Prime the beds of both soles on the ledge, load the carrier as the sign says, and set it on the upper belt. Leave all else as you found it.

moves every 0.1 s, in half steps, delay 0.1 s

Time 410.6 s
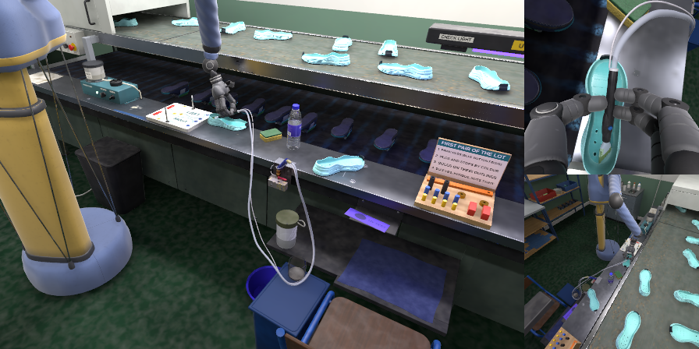C534 R466687670537590477460493409007t500483658i515512659m485512660e444521625

R534494484
R560500473
R578502465
R572502468
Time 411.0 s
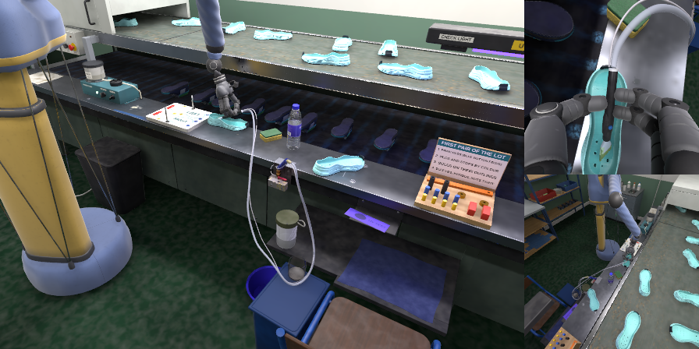C534 R473686667537590477460493409007t500483658i515512658m485512660e444519624

R548500478
R523502487
R506502494
R496502498
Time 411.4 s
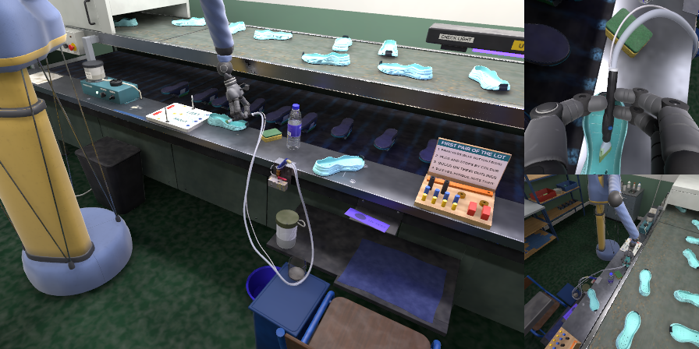C534 R484687662537590477460493409007t500483658i515512659m485512660e444517623

hold
R498498499
Rt500518488i500484490
hold
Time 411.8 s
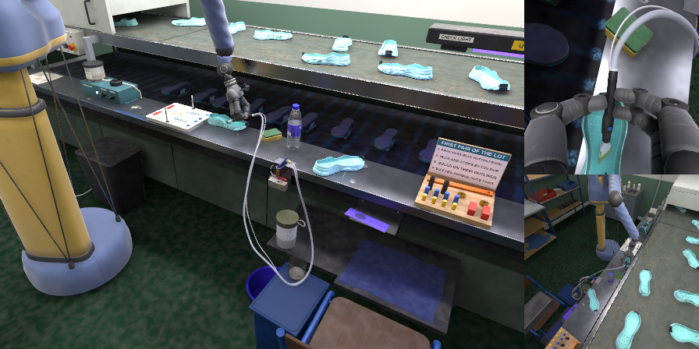C534 R484688662537590477460493409007t500483658i515512658m485512659e444518623

hold
R484496505
R468494512
R454494518
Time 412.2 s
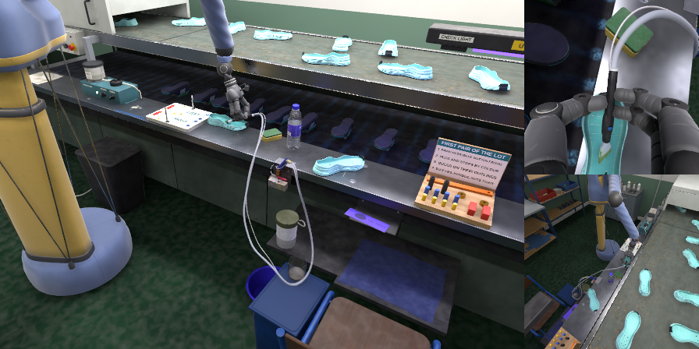C534 R483688663537590477460493409007t500483658i515512659m485512659e444518623

R447494519
R444494520
R446492521
R451494519
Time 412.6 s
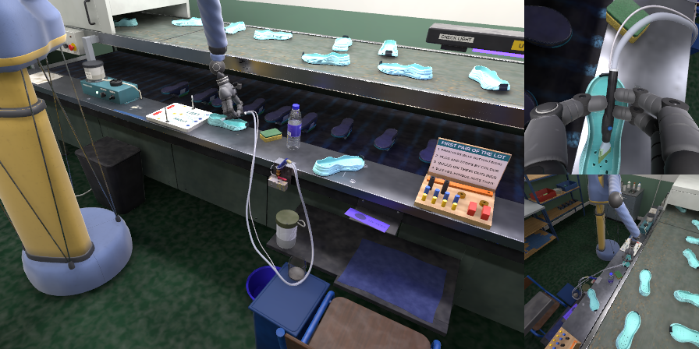C534 R473687667537590477460493409007t500483658i515512659m485512659e444519624

R463496514
R477496508
hold
R496494498
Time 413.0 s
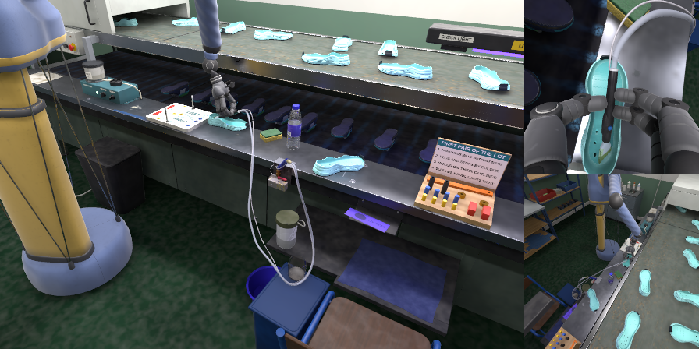C534 R466687670537590477460493409007t500483658i515512659m485512659e444521625

R500492496
R514492492
R533494486
R562498474
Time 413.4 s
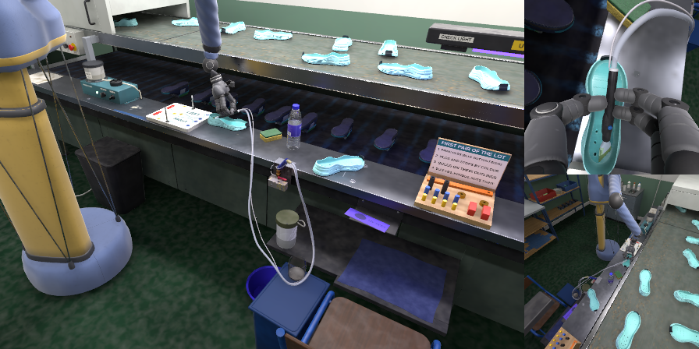C534 R467686670537590477460493409007t500483658i515512658m485512660e444520625

R578502465499500502500i500485491m500487494
R570502467
R549500477
R523500487501498498500
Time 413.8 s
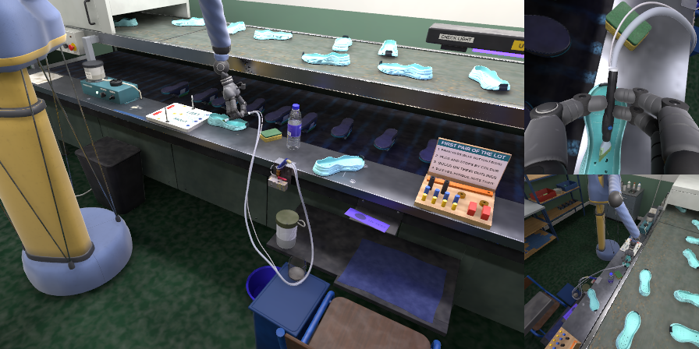C534 R481687664536590476460492409007t500483658i515512658m485512660e444518624

R504502497
R484502505
R469498511
R455494516
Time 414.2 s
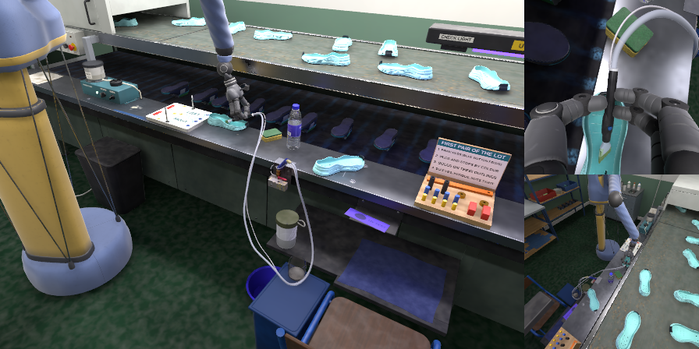C534 R483688663537590477460493409007t500483658i515512659m485512659e444518623

R447494519
R445494522
R446492521
R452494517
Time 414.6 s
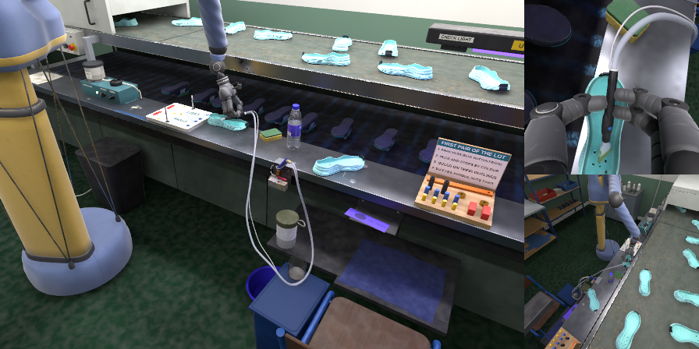C534 R473687667537590477460493409007t500483658i515512659m485512659e444519624

R461496513
R476496507
hold
R498494499
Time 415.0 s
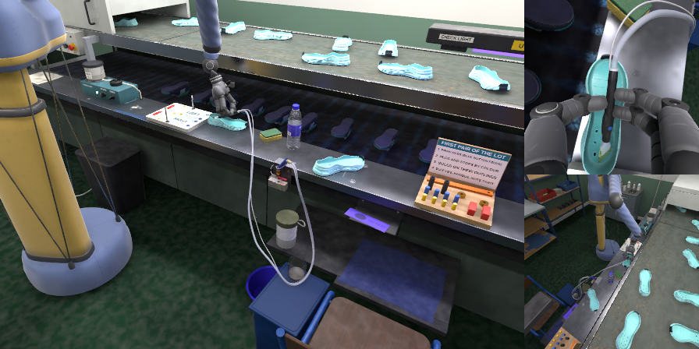C534 R466687670537590477460493409007t500483658i515512659m485512659e444521625

R502492496
R515492492
R534494484
R560498473
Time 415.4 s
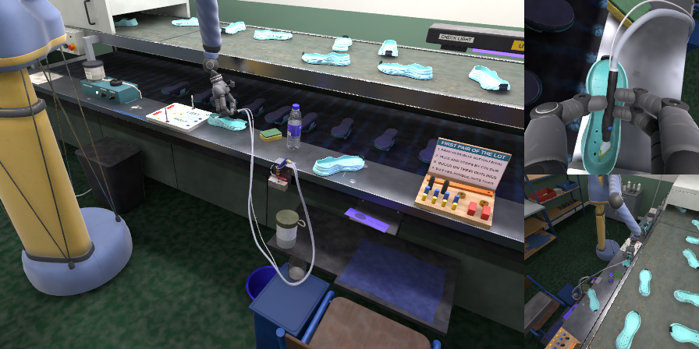C534 R467686670537590477460493409007t500483658i515512659m485512660e444520625

R578502465
R572502468
R548500478
R522500489
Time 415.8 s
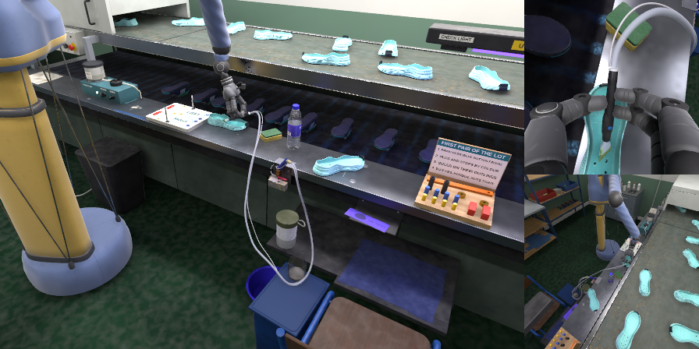C534 R481687664537590476460492409007t500483658i515512659m485512660e444517624

R502504496t500519487i500485492
R484502505
R469498511
R455494516
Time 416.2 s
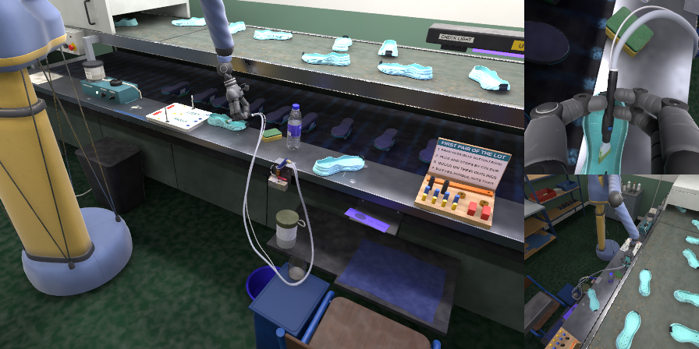C534 R483688663537590477460493409007t500483658i515512659m485512659e444518624

R447494519
R444492520
R446492521
R454494518
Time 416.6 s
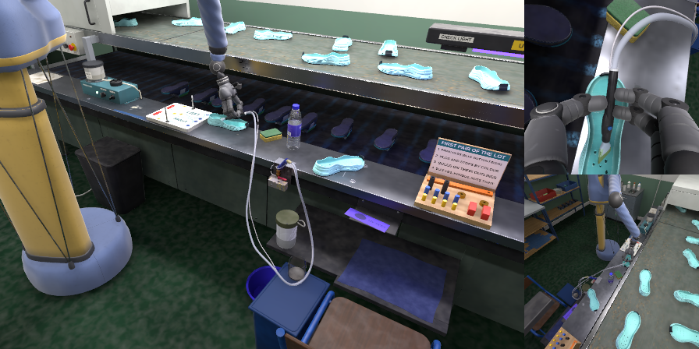C534 R473687667537590477460493409007t500483658i515512659m485512659e444519624

R463496514
R476496507
hold
R498494499
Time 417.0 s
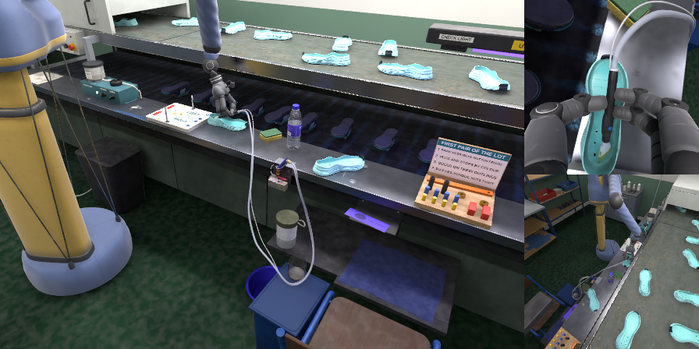C534 R466687670537590477460493409007t500483658i515512659m485512659e444521625

R501490498
R509490496
R516494491
R521496486
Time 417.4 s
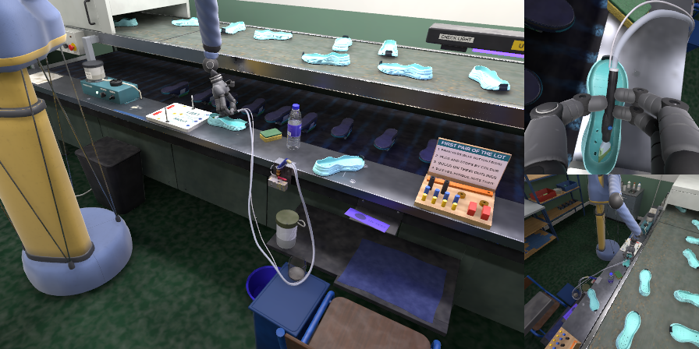C534 R466686670537590477460493409007t500483658i515512659m485512660e444520625

R520498488
R513502493
R501504498
R489502503
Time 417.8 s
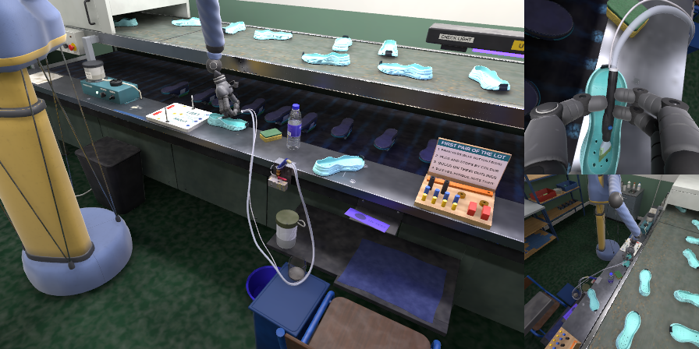C534 R471686668537590477460493409007t500483658i515512659m485512660e444519624

R478498506
R472496510
R473496508
R484496505
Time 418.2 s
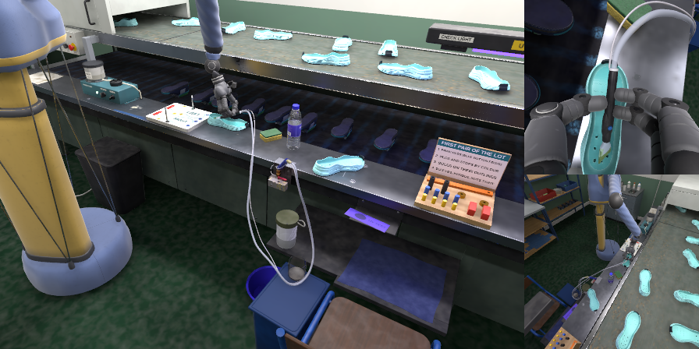C534 R468687669537590477460493409007t500483658i515512659m485512660e444521625

hold
R498492499
R498490499
hold
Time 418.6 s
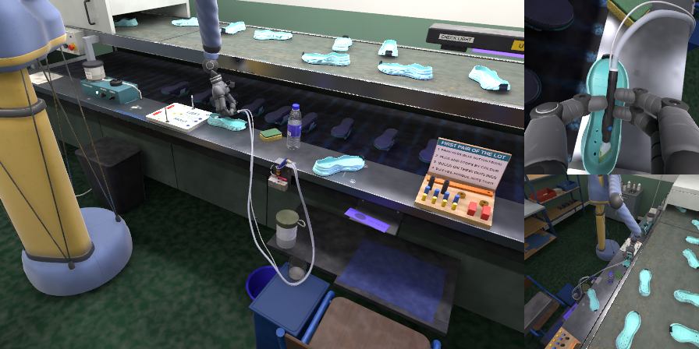C534 R466687670537590477460493409007t500483658i515512659m485512660e444521625

hold
hold
R496486498
R497472496
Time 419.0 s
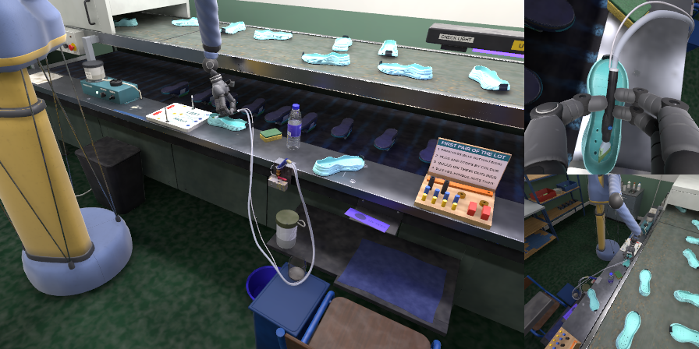C534 R466686670537590477460493409007t500483658i515512659m485512660e444521625

R496458482505500496500
R492454464511502492500
R489466444520506488500e499430472
R484484432526508487500
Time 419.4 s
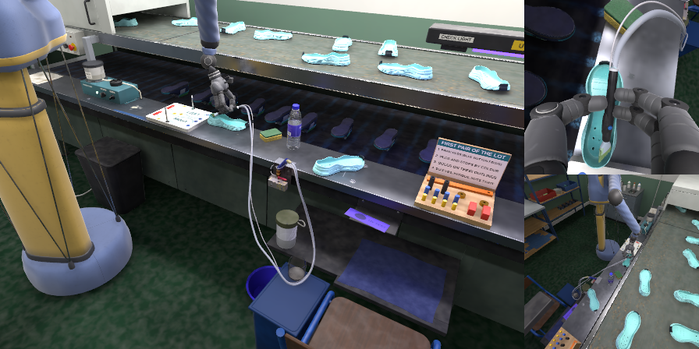C534 R465679667540590480459497409007t500483658i515512659m485512660e444512622

R487496436525506488500
R490498447519504490500
R491498466513504493500
R494496478509502496500
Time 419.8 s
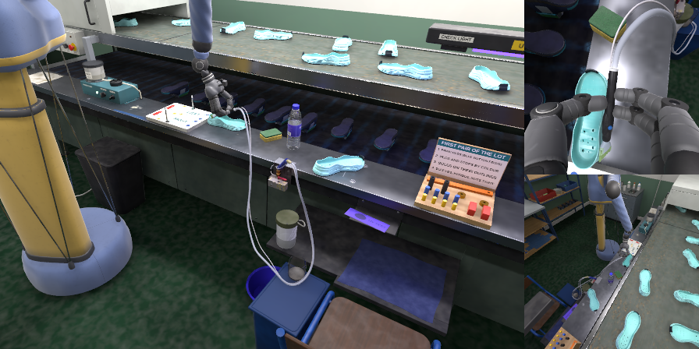C534 R463678655547588492456516412007t500483658i515512659m485512660e443500618

hold
R497496496t500519486i500486492
hold
hold
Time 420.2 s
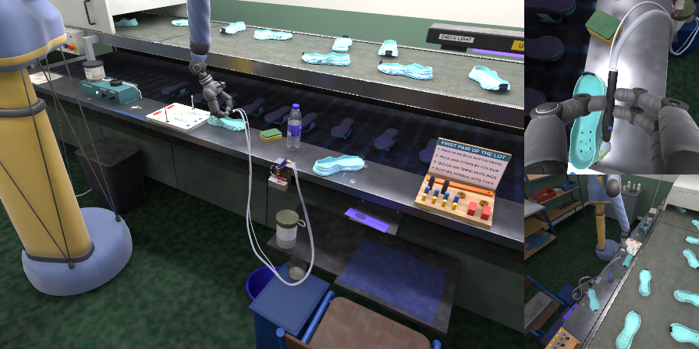C534 R463678652549587495455520413007t500483658i515512659m485512660e443498618

hold
hold
R507500488501504503500
R518504476502510508500
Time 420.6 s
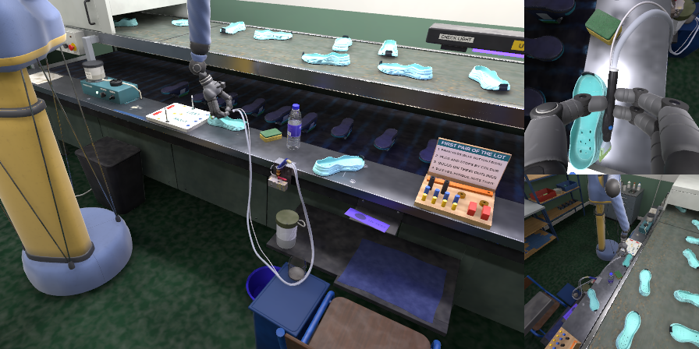C534 R463678652549587495455520413007t500483658i515513659m485512660e443498618

R534510455505518516500
R548514437507524524500
R558516427508528527500
R563516421509532530500
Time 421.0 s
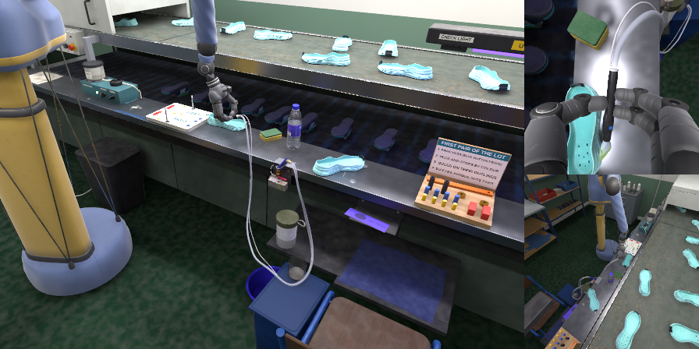C534 R469681644538592492443517420007t500483657i515513659m485512660e442495617

R564516419509532530500
R563518421509532530500
R557526424508530527500
R550534434507526524500t500517489i500485492m500486493
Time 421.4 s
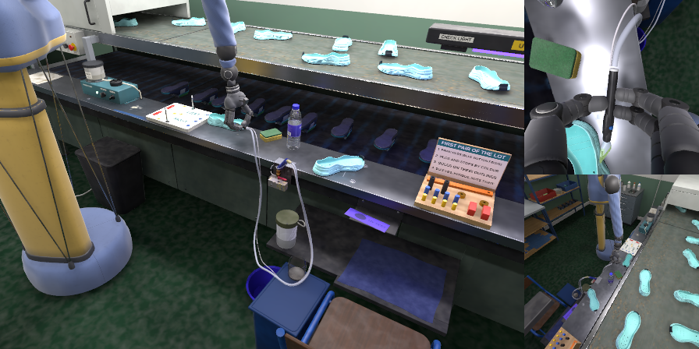C534 R482685627515598492423507437007t500484657i515513660m485513660e442494616

R530548457505516516500
R511554479
R499552493500502500500
R498542499
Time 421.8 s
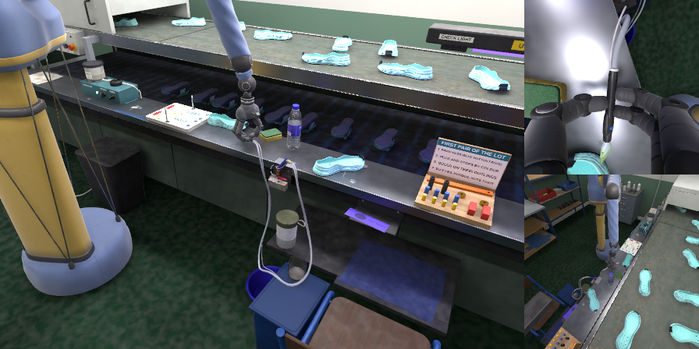C534 R489696617502600495415499447007t500484657i515513660m485513661e443506618

R496528500
R496514500
R497504501i500484491m500485492
hold
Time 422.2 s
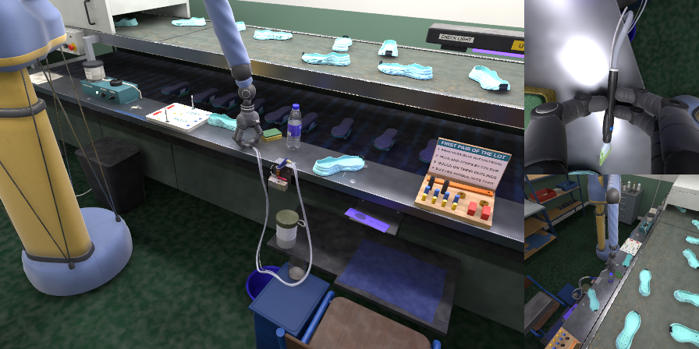C534 R489702617502600495415499448007t500484657i515513660m485513660e443513618

hold
hold
hold
Rt500510495i500491495m500491496
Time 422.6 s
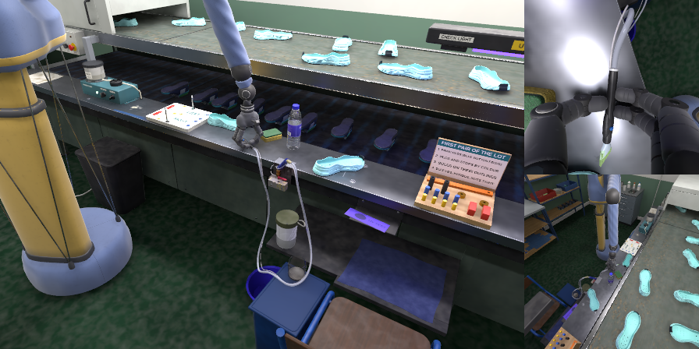C534 R489703617502600495415499448007t500484657i515513660m485513660e444513618

Rt500501500i500499500m500499500
Rt500499500i500501500m500501500
Rt500498499i500502500m500502500
Rt500497499i500503499m500503500
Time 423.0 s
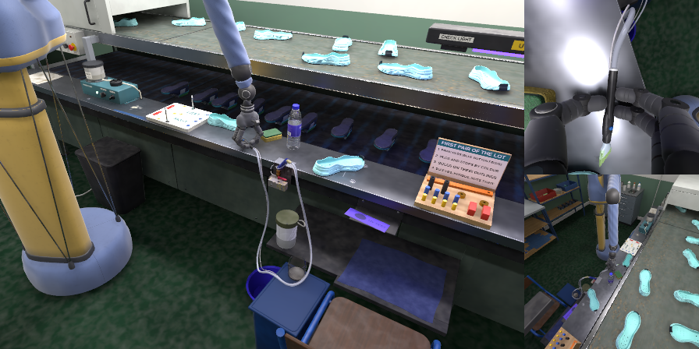C534 R489703617502600495415499448010t500482658i515514661m485513661e443513618

Rt500494499i500508499m500509500
Rt500484501i500517500m500518500
Rt500482507i500522507m500530506
Rt500480517i500521517m500535517
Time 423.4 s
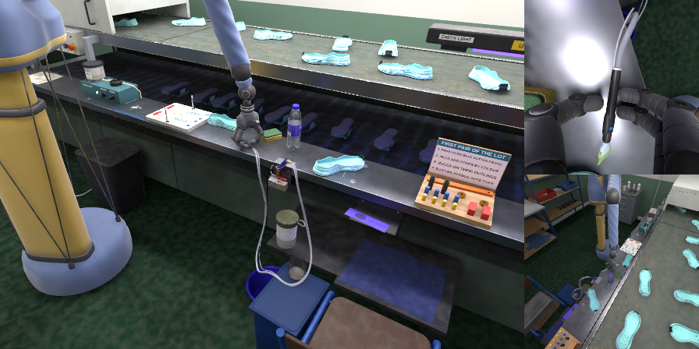C534 R489703617502600495415499448025t500474657i515522660m485521660e444513618

Rt500473518i500528517m500545517
Rt500471514i500527514m500540513
Rt500474507i500526507m500535506
Rt500481502i500518502
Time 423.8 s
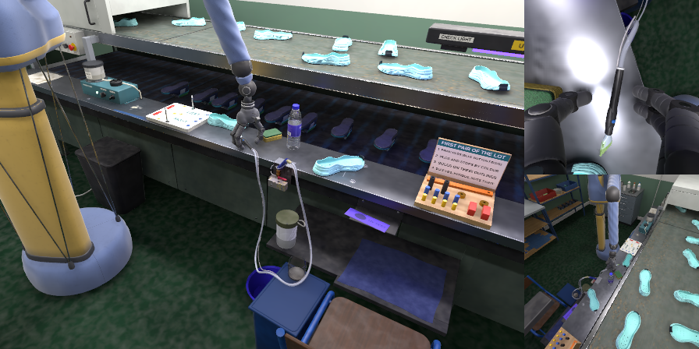C534 R490698618502600495415499448077t500453674i515549677m485555676e444511618

Rt500483500i500515501m500506500
Rt500479500i500507500m500495500
Rt500496501i500502500m500489500
Rt500501501i500501500m500488500
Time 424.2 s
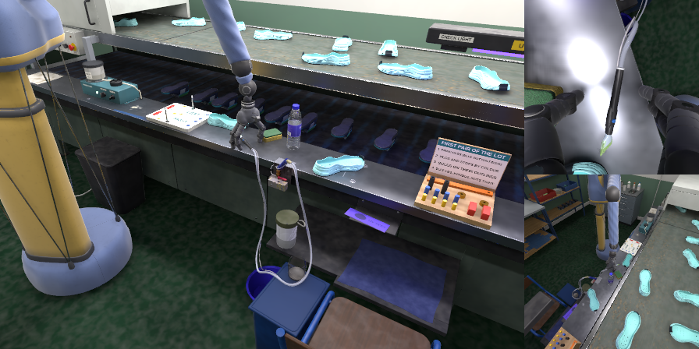C534 R490698618502600495415499448101t500441675i515555678m485575678e443511618

Rt500504501i500496501m500496501
Rt500518500i500486500m500486502
Rt500531498i500477499m500475503
R494530499t500535496i500473498m500471502
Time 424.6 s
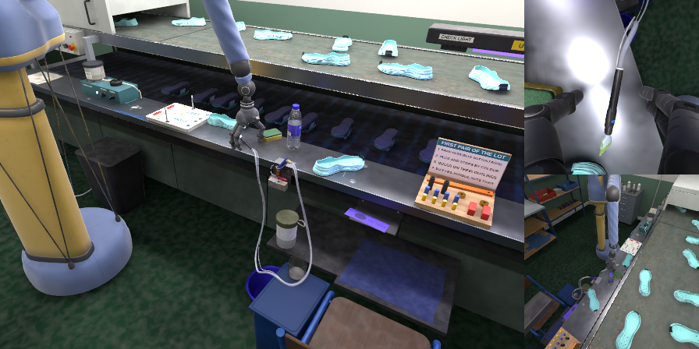C534 R490699618504600495415501448101t500440675i515555677m485573678e443511618

R492526498t500534495i500475498m500469501
R491516500t500525496i500485496m500467500
R495500502t500507500i500497496m500473500
R497478505t500494504i500504497m500480501
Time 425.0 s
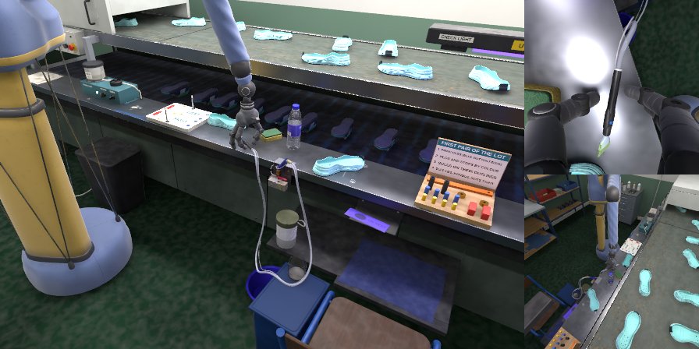C534 R489699617502600495415499447053t500473671i515527674m485569678e443511618

R498454508t500486504i500510499m500486500
R493436521501498498500t500474504i500524507m500485500
R476438535502492501500t500476502i500525507m500501500
R465452552502486501500e497472489
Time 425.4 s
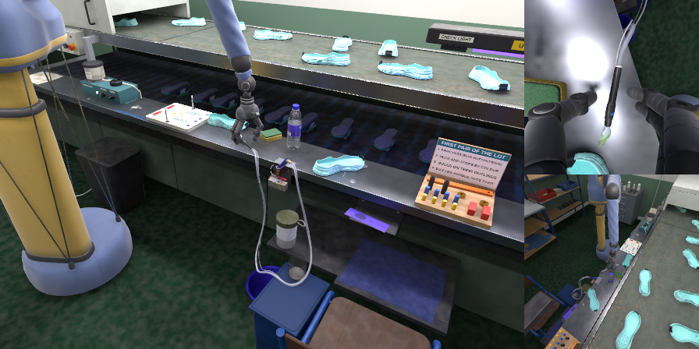C534 R489692619503600495416500446063t500460676i515537673m485553678e443502617

R462470561502482501500
R461480568501482503500
R458484568501482503500
R457484570502480501500
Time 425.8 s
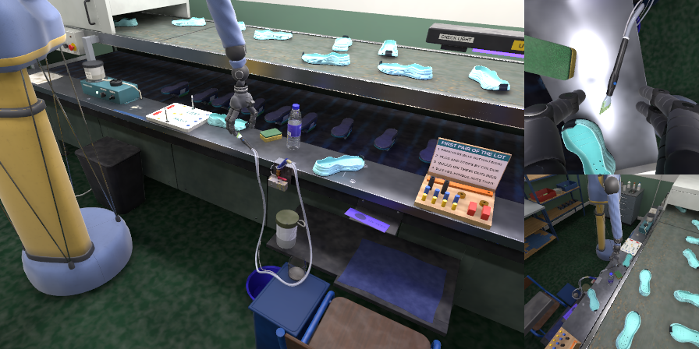C534 R481685631502600496423500437089t500444677i515555678m485555678e442495616

R457484567502480501500
R458482568502480501500
R457482570502480501500
R457482570502482501500
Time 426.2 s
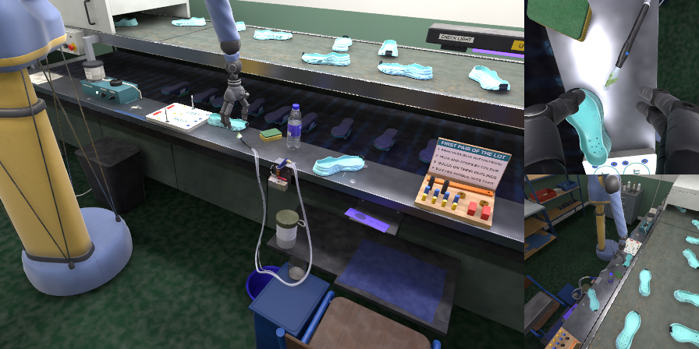C534 R473682646502600498433500426089t500443677i515555678m485555678e442493616

R458484568501482503500
R459482567501480503500
R458484566502480501500
R461484563502482501500
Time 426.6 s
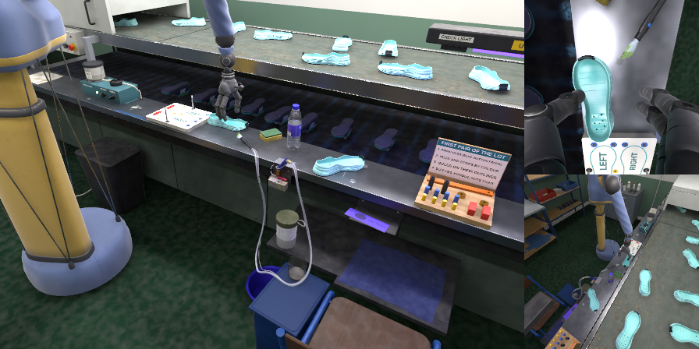C534 R464679661501600498444499417089t500443677i515555678m485555678e442494617

R465488556502484501500
R470496547502488501500
R476510537502490501500
R483520523502494501500
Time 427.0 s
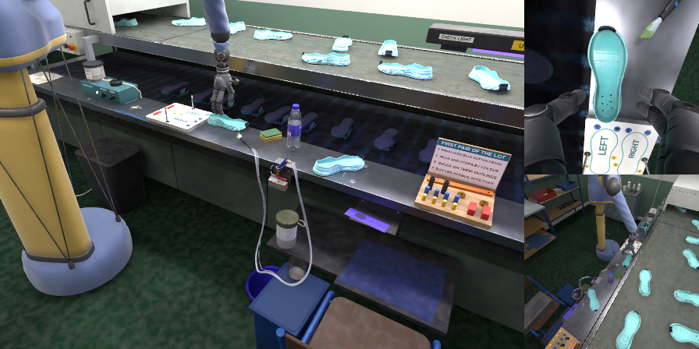C534 R457677674501600500454500411089t500443677i515555678m485555678e443497618

R491524513502496501500
R494520503
R496512498
R496506498
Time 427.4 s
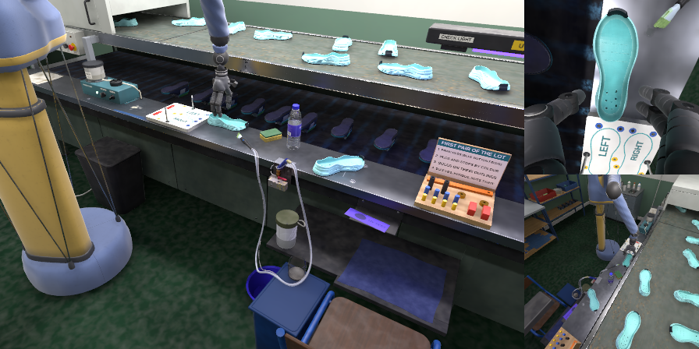C534 R455682678500600500457500410089t500443677i515555678m485555678e443503619

hold
hold
hold
hold
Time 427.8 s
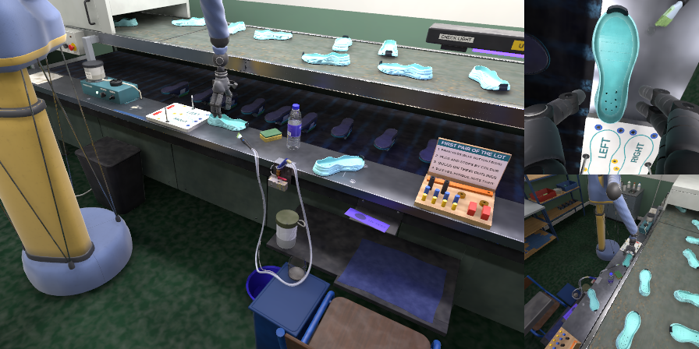C534 R455683677500600500457500410089t500443677i515555678m485555678e443503620

hold
hold
hold
R499506497
